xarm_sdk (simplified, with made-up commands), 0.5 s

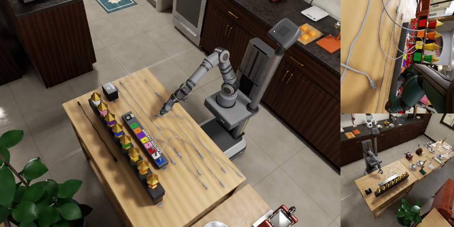R 563 -103 87, 31 -59 -74, 83 55 -9, 21, tips 14 16 91, 14 62 92, 6 37 62. Base. Camera 1178 745 1444, -38 -47 -80, -82 57 5
arm.set_servo_cartesian([563.3, -103.1, 87.5, -173.1, 41.7, 128.1])
arm.set_gripper_position(225)
arm.move_thumb(13.8, 15.7, 90.6)
arm.move_index(13.6, 62.3, 91.7)
arm.move_middle(5.7, 36.8, 62.5)
base.move(0.0, 0.0, 0.0)

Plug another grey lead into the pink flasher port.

arm.set_servo_cartesian([573.3, -119.0, 37.6, -170.9, 41.8, 138.0])
arm.set_gripper_position(157)
arm.move_thumb(13.6, 19.5, 90.8)
arm.move_index(14.0, 56.7, 91.2)
arm.move_middle(5.7, 36.9, 62.6)
base.move(0.0, 0.1, 0.0)
